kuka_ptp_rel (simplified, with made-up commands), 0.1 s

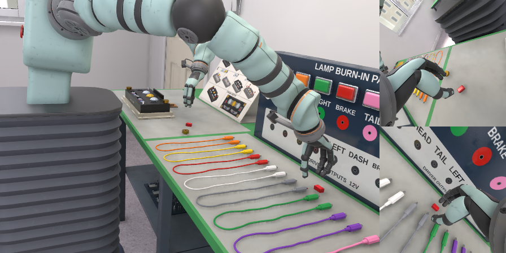R joints 70 80 -97 73 108 -21 11, 557 -500 51, -1 0 -100, 100 1 -1, 33, tips 13 16 104, 18 62 105, 3 62 105. L joints 108 30 -126 78 -24 59 51, 452 29 90, 0 0 -100, 65 76 0, 34, tips 12 -16 104, 17 -63 105, 4 -62 105. Torso joints 245. Base. Camera -18 -1033 381, 39 87 -31, 92 -39 7

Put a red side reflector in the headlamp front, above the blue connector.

R: PTP_REL {A1 -0.85, A2 -1.44, A3 1.36, A4 -2.33, A5 1.78, A6 -0.78, A7 -2.01}
R: GRIP(28.2)
R: SET_thumb({thumb_x 0.8, thumb_y 4.8, thumb_z -1.0})
R: SET_index({index_x 0.0, index_y -3.2, index_z -1.0})
R: SET_middle({middle_x 0.0, middle_y -1.3, middle_z -1.0})
L: PTP_REL {A1 -1.48, A2 -0.81, A3 0.01, A4 -1.06, A5 -0.11, A6 -0.63, A7 -0.30}
L: GRIP(26.5)
